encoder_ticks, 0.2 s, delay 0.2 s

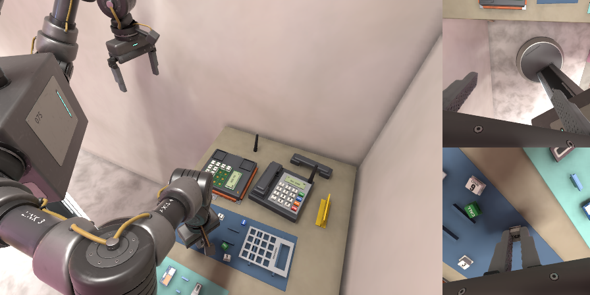R joints 100 40 -118 110 -67 0 42, 485 -297 35, 0 0 -100, -90 -44 0, 13. L joints 148 12 -104 112 -65 52 145, 376 70 394, 0 0 -100, -76 -65 0, 110. Torso joints 744. Base. Camera 495 -614 754, 12 69 -71, 98 -19 -1
3190,2505,704,3298,1284,2052,2522,13,3734,2190,868,3319,1304,2644,3695,110,744,0,0,2048

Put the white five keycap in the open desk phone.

3239,2410,715,3274,1307,2091,2249,11,3732,2191,867,3320,1304,2642,3694,110,745,0,0,2048
